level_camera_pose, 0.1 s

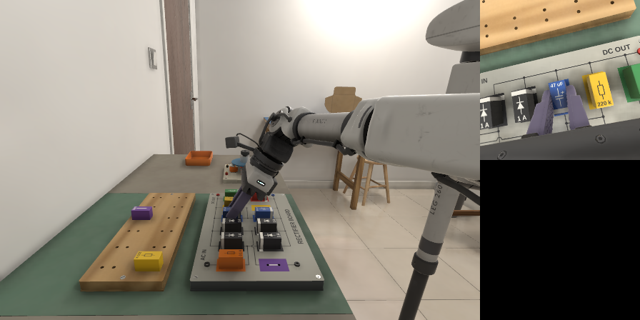R -13 268 486, -51 86 -1, -2 0 100, 19. Base. Camera 307, 0 29 96, 100 -1 0
R497567372449586499498500600019 B500500500

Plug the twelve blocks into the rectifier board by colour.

R497567371449586499498500600037
